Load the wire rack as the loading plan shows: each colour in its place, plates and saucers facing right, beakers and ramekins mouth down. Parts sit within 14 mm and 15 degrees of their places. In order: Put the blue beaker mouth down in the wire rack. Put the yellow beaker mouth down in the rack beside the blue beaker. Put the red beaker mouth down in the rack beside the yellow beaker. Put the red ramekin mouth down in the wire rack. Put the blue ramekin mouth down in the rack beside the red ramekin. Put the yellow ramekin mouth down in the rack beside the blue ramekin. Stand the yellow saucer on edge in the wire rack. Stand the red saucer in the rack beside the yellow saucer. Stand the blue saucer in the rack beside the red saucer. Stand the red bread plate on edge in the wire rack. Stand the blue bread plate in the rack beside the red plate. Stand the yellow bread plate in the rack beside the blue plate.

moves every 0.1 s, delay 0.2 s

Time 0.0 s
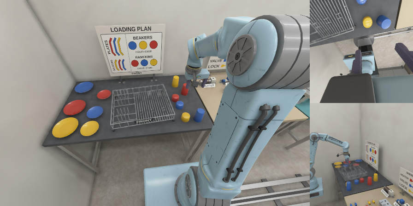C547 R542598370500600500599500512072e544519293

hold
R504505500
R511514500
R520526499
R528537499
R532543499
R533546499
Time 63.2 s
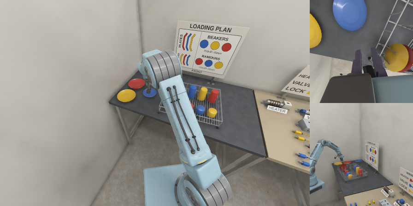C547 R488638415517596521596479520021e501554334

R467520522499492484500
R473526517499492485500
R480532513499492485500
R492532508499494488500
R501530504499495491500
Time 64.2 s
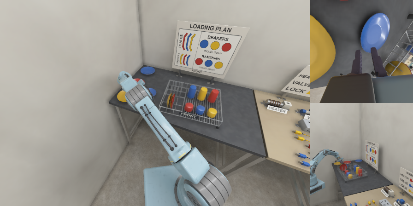C547 R472659426547585524575447539021e482591344

R503508503
R507516505
R509518506
R508514505501500500479
R505509503
hold
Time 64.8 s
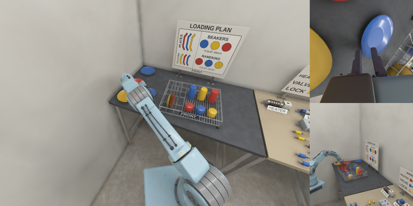C547 R475665428547585524576447539021e483595346

hold
R500500500
hold
hold
hold
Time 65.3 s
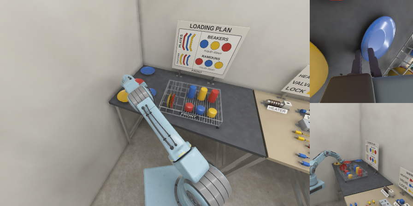C547 R476666428547585525575447539008e484595346

hold
R502492501
R504481502
R506470503500501502500
R506464503500501504500
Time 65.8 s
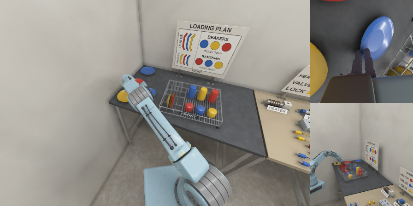C547 R477663429548584525575446538005e484592346

R503456502501503508500
R501450501502506512500
R500448498502507514500
R504449496502507515500
R512453490502507516500
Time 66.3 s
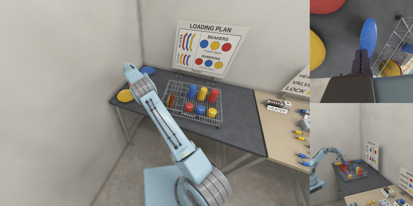C547 R478641430537590524584457532002e491576344

R520460484502507517500
R529468479502507516500
R534474476502507515500
R537478473501507515500
R539480472501506515500
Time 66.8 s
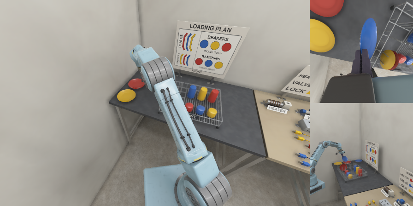C547 R488620422512596524597483519002e508548333

R540481472502506515500
R539481472502507515500
R539482472501507515500
R539482472501506515500
R540481472502506515500
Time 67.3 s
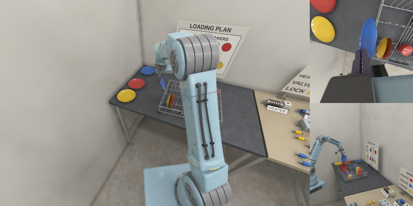C547 R509609407487595528599511507002e530530317

R539482472502507515500
R537488474501507515500
R533495477502507516500
R525512483502507516500
R515527490502507515500
